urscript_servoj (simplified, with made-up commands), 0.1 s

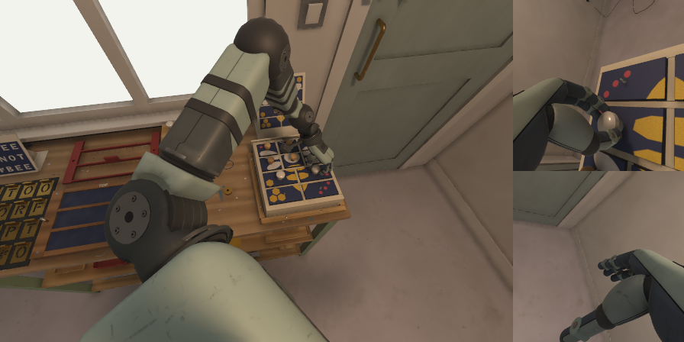R joints 153 -12 -60 123 -57 -9 -17, 429 -357 359, 0 0 -100, 100 0 0, 81, tips 13 -10 103, 18 89 104, 3 90 105, -11 90 102. L joints 114 16 -6 88 -39 -21 -78, 509 194 103, 2 1 -100, -24 97 0, 22, tips 14 -21 104, 20 -55 105, 5 -56 105, -8 -35 48. Torso joints 797. Base. Head 47 58. Camera 100 50 715, 36 38 -85, 73 -69 0
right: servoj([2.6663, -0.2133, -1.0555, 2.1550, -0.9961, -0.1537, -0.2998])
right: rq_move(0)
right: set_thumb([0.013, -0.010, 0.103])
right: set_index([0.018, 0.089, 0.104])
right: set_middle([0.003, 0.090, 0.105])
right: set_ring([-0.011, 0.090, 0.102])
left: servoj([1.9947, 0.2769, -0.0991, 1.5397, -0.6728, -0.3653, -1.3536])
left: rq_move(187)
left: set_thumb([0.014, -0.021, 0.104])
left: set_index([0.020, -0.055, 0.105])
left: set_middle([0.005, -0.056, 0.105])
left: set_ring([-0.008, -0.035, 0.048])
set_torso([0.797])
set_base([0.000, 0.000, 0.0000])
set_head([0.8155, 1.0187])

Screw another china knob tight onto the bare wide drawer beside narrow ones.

right: servoj([2.6655, -0.2125, -1.0551, 2.1530, -0.9959, -0.1543, -0.2987])
left: servoj([1.8603, 0.2482, -0.0806, 1.2318, -0.8297, -0.7577, -1.5147])
left: rq_move(235)
left: set_thumb([0.014, -0.037, 0.100])
left: set_index([0.019, -0.048, 0.103])
left: set_middle([0.005, -0.048, 0.102])
left: set_ring([-0.009, -0.036, 0.047])
set_base([0.000, 0.000, -0.0005])
set_head([0.8143, 1.0183])
